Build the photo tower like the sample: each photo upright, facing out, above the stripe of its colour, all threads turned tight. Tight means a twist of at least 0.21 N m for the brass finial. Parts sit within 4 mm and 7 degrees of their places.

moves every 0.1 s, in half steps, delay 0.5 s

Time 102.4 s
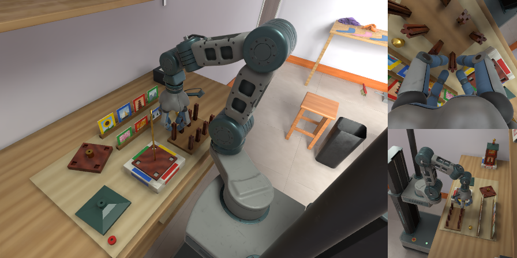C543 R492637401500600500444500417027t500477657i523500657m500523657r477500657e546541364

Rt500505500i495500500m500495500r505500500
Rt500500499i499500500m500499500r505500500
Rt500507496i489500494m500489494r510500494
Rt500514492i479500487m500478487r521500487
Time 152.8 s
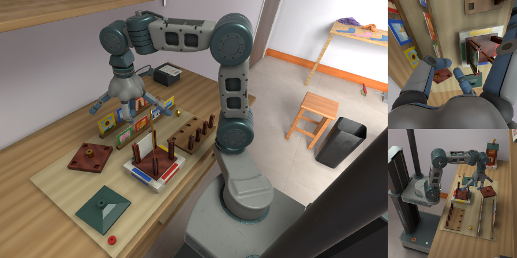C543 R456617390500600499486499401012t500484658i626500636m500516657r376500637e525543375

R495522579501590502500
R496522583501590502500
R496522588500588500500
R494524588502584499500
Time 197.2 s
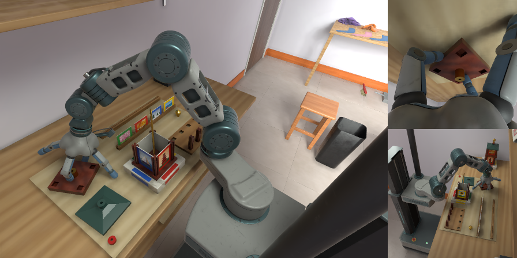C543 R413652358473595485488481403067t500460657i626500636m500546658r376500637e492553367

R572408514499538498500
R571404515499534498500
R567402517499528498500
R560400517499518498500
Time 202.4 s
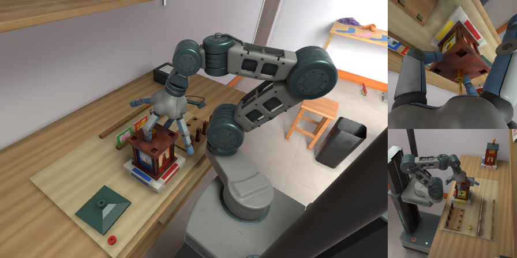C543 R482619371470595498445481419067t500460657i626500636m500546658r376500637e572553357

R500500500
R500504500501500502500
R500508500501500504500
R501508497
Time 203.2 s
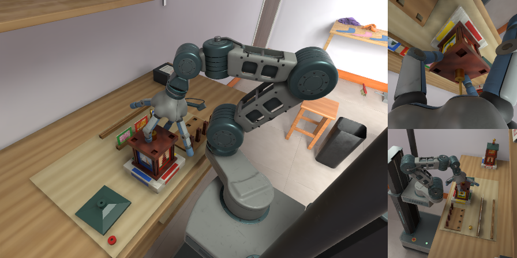C543 R482620371468595499446480418067t500460657i626500636m500546658r376500637e573553357

R500500500
hold
hold
Rt500494500i498500502m500510500r506500505
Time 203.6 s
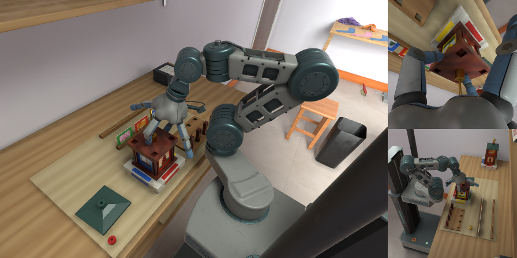C543 R482622371468595499446480418067t500460657i626500636m500546658r376500637e573554357

Rt500491500i490500509m500512501r510500509
Rt500488500m500512501r510500509
Rt500496500i490500509m500510500r511500508
Rt500502500i489500508m500503499r511500507
Rt500505500i489500508r511500507
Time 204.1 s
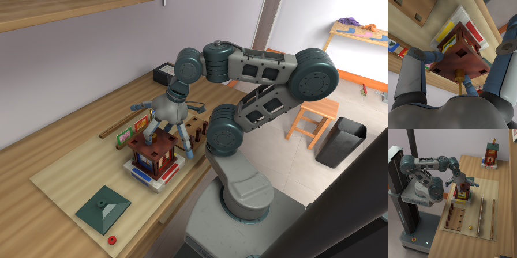C543 R482622371468595499446481418069t500459657i626500636m500547658r376500637e573554357

Ri489500507r512500506
Ri490500506m500499500r511500506
Rr511500506
Ri494500503
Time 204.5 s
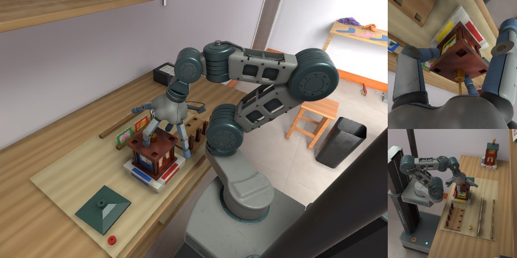C543 R482622371468595499446480418089t500451657i615500646m500559658r389500648e573554357

Ri495500502
Ri496500502
Ri496500502r501500500
R500490500i495500502
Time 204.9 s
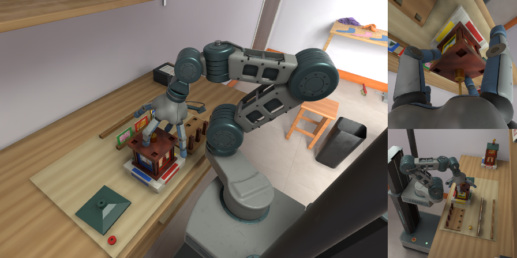C543 R482622371468595499446480418085t500454657i603500654m500558658r402500655e573554357

R500468500i497500501
R504452499
R511450496i499500500
R520460492
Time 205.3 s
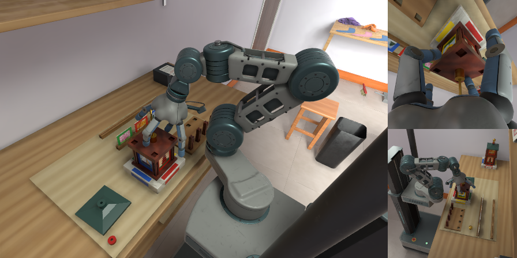C543 R482622371468595499446480418085t500454657i598500656m500558658r406500658e573554357

R529472486e528516511
R533482485
R530490488
R520496492
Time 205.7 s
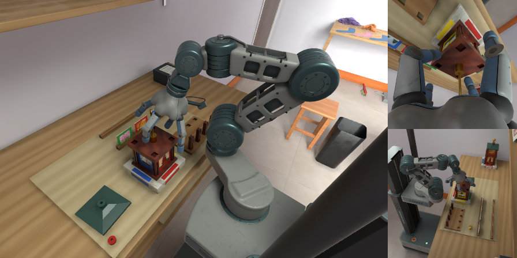C543 R483613370468595499446480418085t500454657i594500657m500558658r407500657e574554357

R509500494499500498500
hold
hold
hold
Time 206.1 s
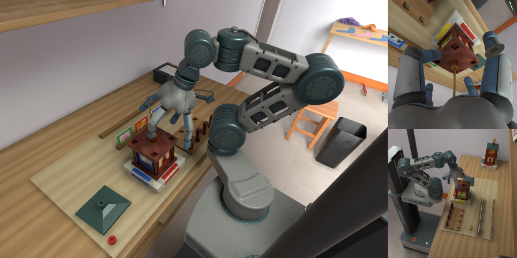C543 R488609368468595499446480418085t500454657i594500657m500558658r407500657e580558359

Rt500510501i503500498m500489500r497500498
Rt500509502i495500502m500493501r507500502
Rt500509501i487500504m500493501r513500504
Rt500511500i488500504m500494501
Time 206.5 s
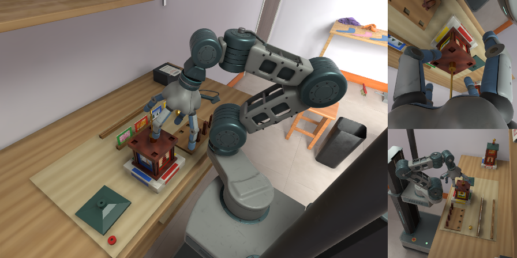C543 R490609367468595499445481419085t500454657i594500657m500558658r407500657e581559359

Rt500511499i487500504m500493501r513500504
Rt500508499i487500503m500492500r513500503
Ri487500503m500492500r513500503
Ri487500502m500492500r513500502
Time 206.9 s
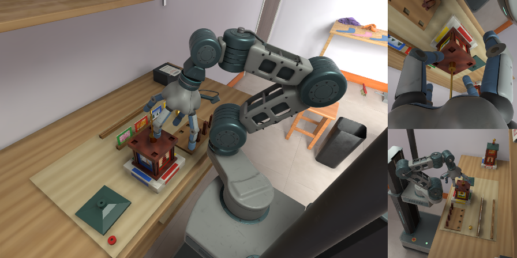C543 R490609367468595499445481419069t500463659i590500658m500551659r411500659e581559359

Ri487500502m500492500r513500502
Ri487500501m500492499r513500501
Ri487500501m500491499r513500501
Ri487500500m500491498r513500500
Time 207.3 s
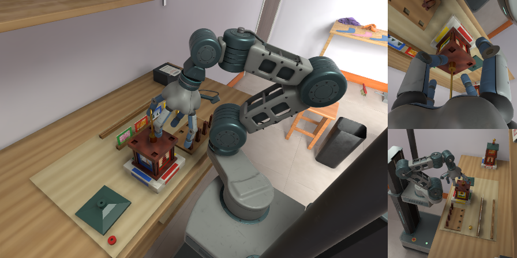C543 R490609367468595499445481419049t500473657i573500663m500542659r428500663e581559359

Ri487500500m500493499r513500500
R503502503i487500499r513500499
R510504509i487500499r513500499
R521510522501500497500i487500498r511500498
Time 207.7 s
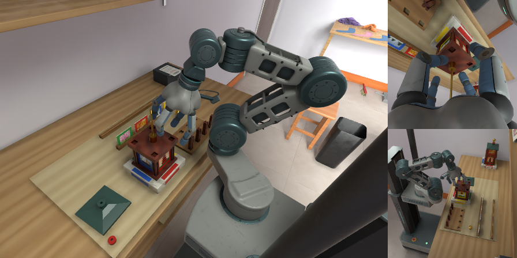C543 R490609367468595499445481419040t500473657i558500665m500532658r443500665e581559359

R533520539501502491500i489500498r509500498
R541530548500502485500i492500498r507500498
R545538555501502480500i494500498r506500498
R545540553500502478500i495500498r505500498
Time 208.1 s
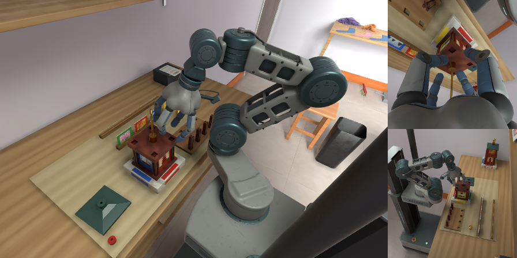C543 R492610368469595499445481419034t500473657i543500664m500527658r458500664e582558358

R538536547500504478500i496500498r504500498
R530536538503502480500i496500498r504500498
R524540529503498481500i496500498r504500498e480486519
R522550523502494482500i496500498r504500498e483478533
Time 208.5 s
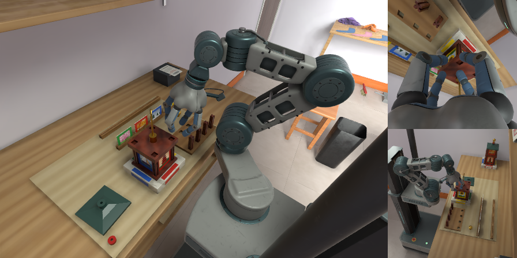C543 R499615377478597499443486419034t500473657i534500662m500527658r465500662e581554354

R520562522502494484500i497500498r504500498e479472540
R513564516503496490500e479474540
R505558507502498495500e481476538
R503548501e485480532
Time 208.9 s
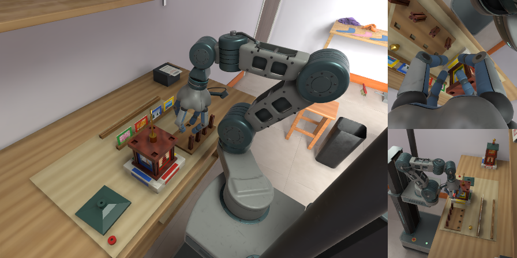C543 R507624386492600499441495419034t500473657i530500660m500527658r470500660e576550354

R500534500e489486521
R499520498e494492511
R499508498
R500502500
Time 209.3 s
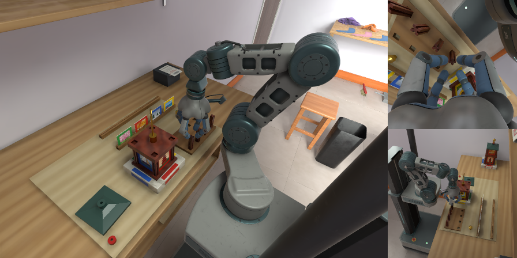C543 R510637389500600499444500417034t500473657i526500658m500527658r474500658e571545362

hold
hold
Rt500505500i495500500m500495500r506500500
hold
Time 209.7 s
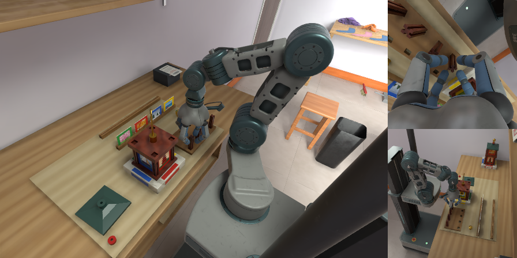C543 R510642389500600500444500417034t500473657i526500658m500527658r474500658e569543365

Rt500505500i495500500m500495500r506500500
Rt500505500i494500500m500495500r506500500
Rt500505500i495500500m500495500r506500500
Rt500505500i495500500m500495500r506500500
Rt500505500i494500500m500495500r506500500
Rt500505500i494500500m500495500r506500500
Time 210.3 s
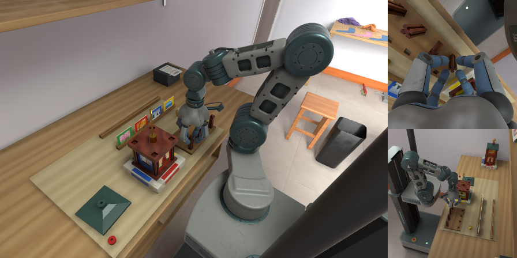C543 R510642389500600500444500417025t500478657i522500658m500522658r479500658e569543365

Rt500500499i499500499m500494500r501500499
Rt500507496i488500493m500489494r513500493
Rt500514491i477500486m500479486r523500485
Rt500520488i469500480m500471480r531500479
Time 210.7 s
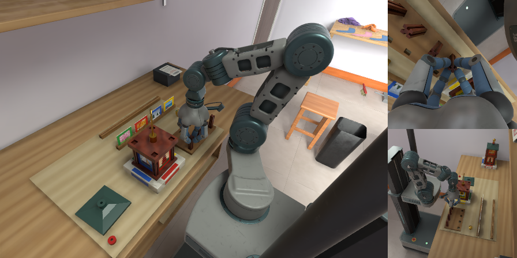C543 R510642389500600500444500417015t500483658i518500658m500518658r484500658e569543365

R500498500i471500481m500472481
R500486500t500518490
R500472500e516498502
R496466500e513496506
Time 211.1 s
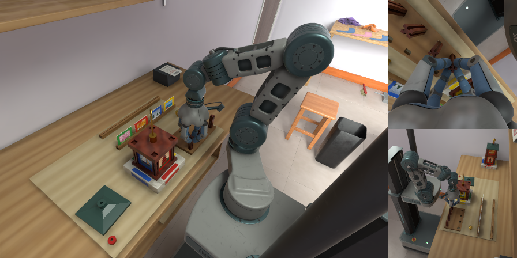C543 R510642389500600500444500417011t500485657i516500658m500515658r486500658e569543365

R487466499e503496507
R471456498
R458442497
R445428496
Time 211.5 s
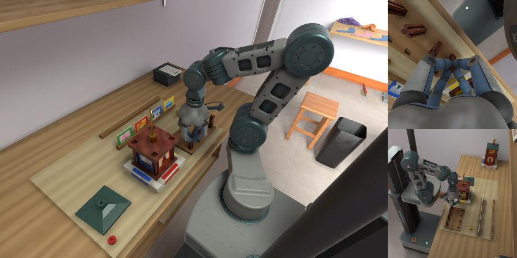C543 R510639389500600500444500417009t500486656i515500657m500514657r487500658e571543365

R435418493
R429416489
R428416486
R428420481
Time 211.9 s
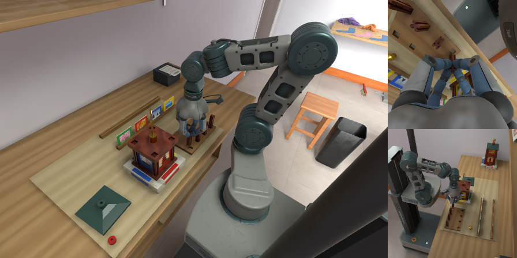C543 R506631389500600500444500417009t500486656i515500657m500514657r487500658e570542366

R427422479
R424428472
R424436466
R427452458
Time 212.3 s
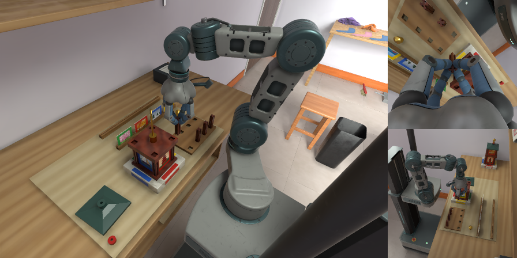C543 R491612387500600500444500417009t500486656i515500657m500514657r487500658e560541369

R435468450
R448492445
R463514444
R479530448
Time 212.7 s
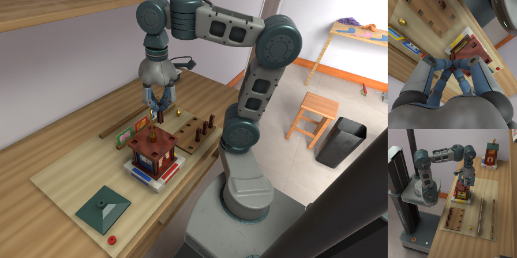C543 R477598382500600500444500417009t500486656i515500657m500514657r487500658e546541370

R491538456
R498536468
R501528480
R501520491
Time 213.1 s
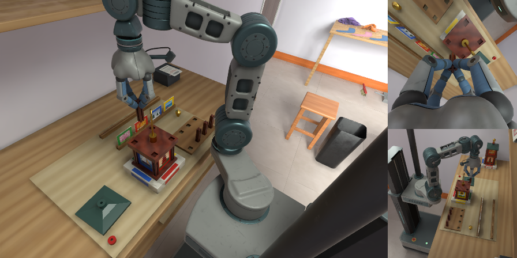C543 R464594370500600500444500417009t500486656i515500657m500514657r487500658e535541369

R499516498
R501510502
R501504502
hold
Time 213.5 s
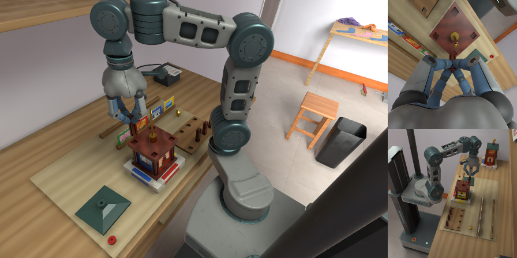C543 R463600363500600500444500417009t500486656i515500657m500514657r487500658e535541368

R500500500
hold
hold
R500500500500498500500
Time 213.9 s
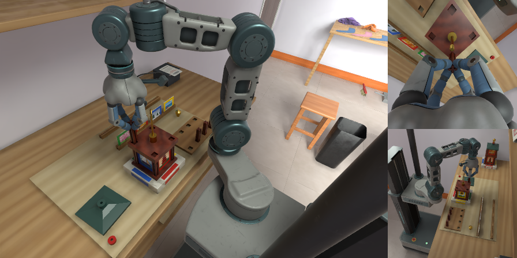C543 R463603363500600500444500417009t500486656i515500657m500514657r487500658e535541368

R497504499
R497506499500498500500
R497504499500498500500
R500502500
R500506500
R500510500
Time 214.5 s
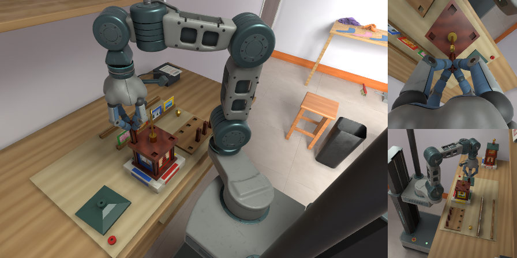C543 R463603363500600500444500417009t500486656i515500657m500514657r487500658e535541368

R500510500t500517491i472499481m499472481r530499479
R500510500i472499481m499472481r530499479
R500508500i472499482m499472481r530499480
R500506500i472499482m499472481r530499480
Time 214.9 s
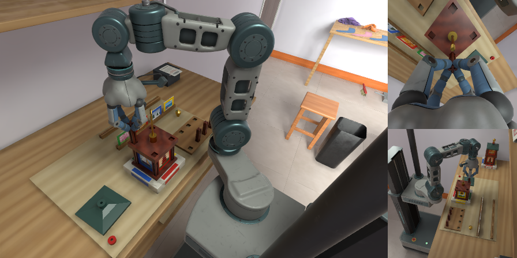C543 R463604363500600500445500416009t500486656i515500657m500514657r487500658e534541368

Ri472499482m499472481r530499480
Ri472499482m499472481r530499480
Ri472499482m499472481r530499480
Ri472499482m499472481r530499480
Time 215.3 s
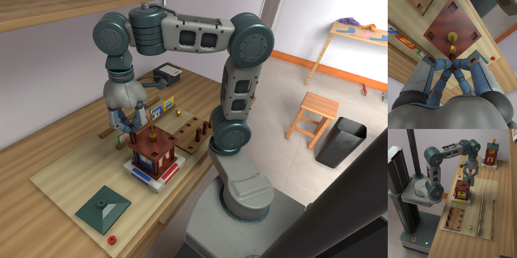C543 R462607363500600500445500416009t500486656i515500657m500514657r487500657e534541368

Rt500513493i478499487m499478486r523499485
Rt500504498i492500496m500492496r508500496
Rt500499500i501500500m500501500r499500500
Rt500497500i503500500m500503500r497500500
Rt500495500i505500500m500505500r495500500
Rt500491500i509500499m500509499r489500499
Ri507500500m500508500r491500500
Rt500496501m500505500r494500500
R500498500r499500500
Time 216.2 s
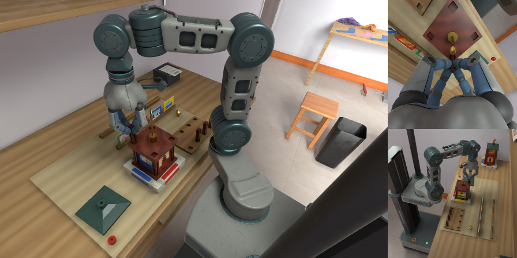C543 R463607363500600500445500416013t500484657i517500658m500516657r485500658e534541368

R500484500
R500470500
R501468502
R501472508
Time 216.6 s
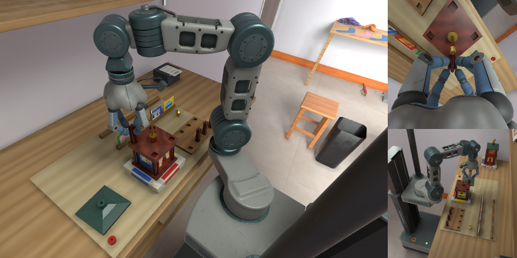C543 R462607363500600500445500416030t500475657i524500657m500524657r475500658e534541368

R497466520
R497460536
R504462548
R515470554
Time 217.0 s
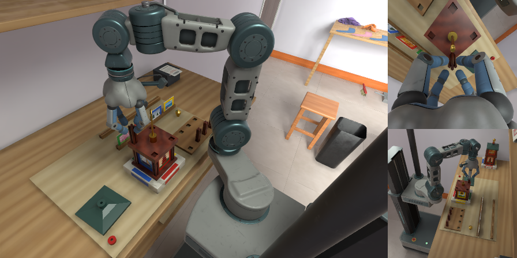C543 R463602363500600500445500416030t500476658i525500657m500525657r475500658e534541368

R533490556
R547512554
R562534549
R573548544
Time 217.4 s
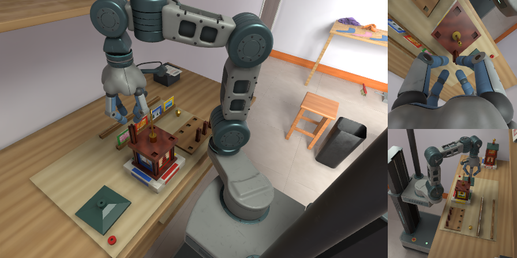C543 R462596368500600500445500416030t500476658i525500657m500525657r475500658e534541368

R580558539
R581562537
R580566535
R580568533
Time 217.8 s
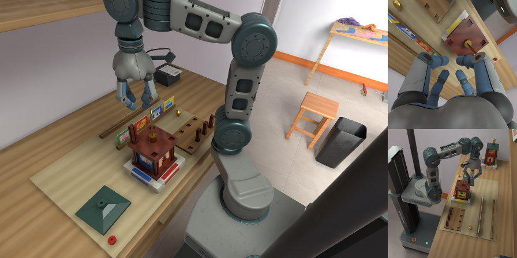C543 R472597381500600500445500416030t500476658i525500657m500525657r475500658e542541370

R580568533500502500500
R577568532
R574564529
R569560527
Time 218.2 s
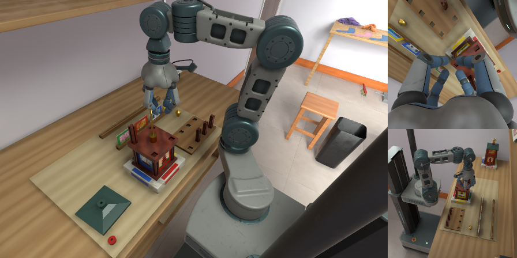C543 R487608388500600500445500416030t500476658i525500657m500525657r475500658e558541368

R559552524
R549542520502502499500
R536532516e513494501
R526526511e507494506
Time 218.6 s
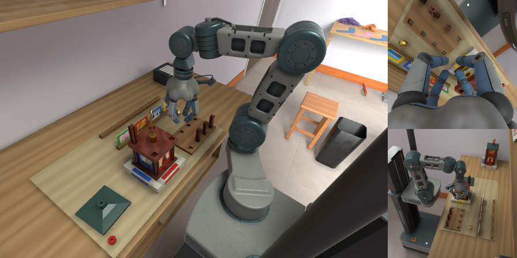C543 R505624395500600499444499417030t500476658i525500657m500525657r475500658e568542365

R515528505e499496509
R503530501e494496511
R500528500
R500524500
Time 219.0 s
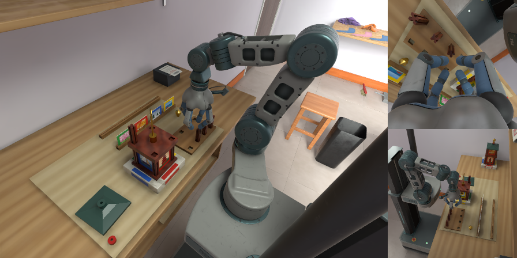C543 R515633399500600500444500417030t500476658i525500657m500525657r475500658e572542363

R500514500
hold
hold
R500500500t500506500i495500500m500496500r505500500
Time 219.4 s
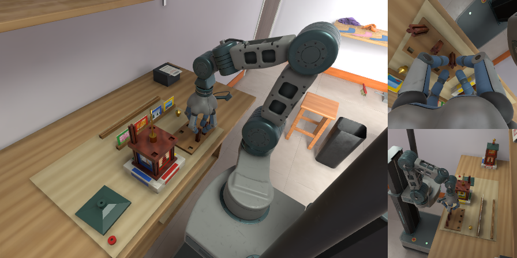C543 R518640400500600500444500417030t500476658i525500657m500525657r475500658e571541365

hold
Rt500506500m500496500r505500500
Rt500506500i495500500m500496500r505500500
Rt500506500i495500500m500496500r505500500
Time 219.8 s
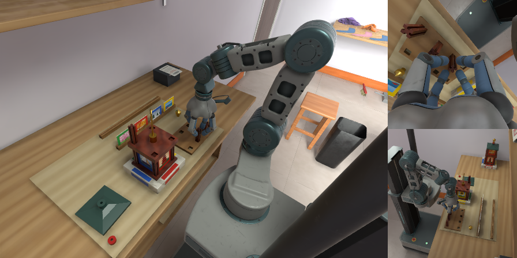C543 R518642400500600500444500417030t500476658i525500657m500525657r475500658e570541366

Rt500506500i495500500m500496500r505500500
Rt500506499i495500500m500495500r505500500
Rt500502499i499500500m500499500r501500500
Rt500508495i488500494m500488494r512500494
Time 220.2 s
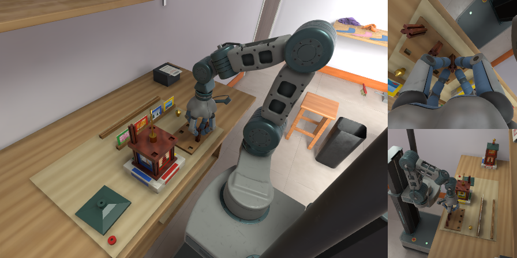C543 R518642400500600500444500417019t500483658i520500657m500520657r481500658e570541366

Rt500515490i478500486m500478486r522500486
R500498500t500520487i471500480m500470480r529500480
R500486500t500519488i472500481m500472481
R499474498i473500482m500472482
